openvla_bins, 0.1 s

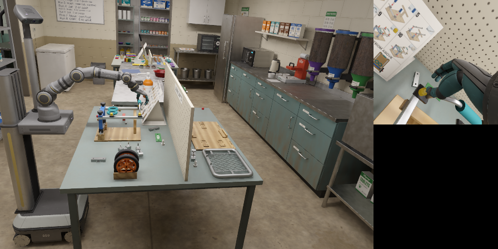R -319 -151 1920, -7 92 38, 98 0 19, 25, tips 13 22 103, 18 59 105, 4 59 105. Base. Camera 831, 8 -92 -38

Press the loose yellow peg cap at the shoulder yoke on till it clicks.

129 130 129 128 128 128 105 128 127 128 128 128 128 128 128 128 128 128 128
